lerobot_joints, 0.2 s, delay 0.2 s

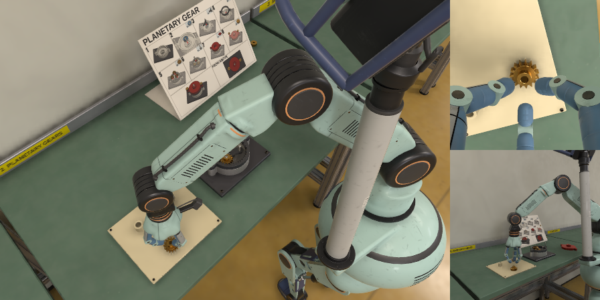R joints -70 40 89 -9 48 -67, 176 529 71, 0 1 -100, -80 61 0, 26, tips 0 -21 146, 18 10 146, -18 11 147. Torso joints 280. Base. Camera -216 601 969, 49 -31 -81, -54 -84 -1
{"j1.pos": -70.0, "j2.pos": 40.1, "j3.pos": 89.2, "j4.pos": -9.5, "j5.pos": 48.2, "j6.pos": -66.5, "grip.pos": 19, "thumb_x.pos": 0.0, "thumb_y.pos": -21.4, "thumb_z.pos": 146.2, "index_x.pos": 18.3, "index_y.pos": 10.2, "index_z.pos": 146.1, "middle_x.pos": -18.2, "middle_y.pos": 11.1, "middle_z.pos": 147.0, "t1.pos": 280.0, "forward.pos": 0.0, "left.pos": 0.0, "turn_left.pos": 0.0}

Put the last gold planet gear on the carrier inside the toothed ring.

{"j1.pos": -69.5, "j2.pos": 43.2, "j3.pos": 89.7, "j4.pos": -10.0, "j5.pos": 44.5, "j6.pos": -66.2, "grip.pos": 19, "thumb_x.pos": 0.0, "thumb_y.pos": -20.6, "thumb_z.pos": 146.2, "index_x.pos": 18.0, "index_y.pos": 9.8, "index_z.pos": 146.1, "middle_x.pos": -18.2, "middle_y.pos": 11.1, "middle_z.pos": 147.0, "t1.pos": 280.0, "forward.pos": 0.0, "left.pos": 0.2, "turn_left.pos": 0.0}
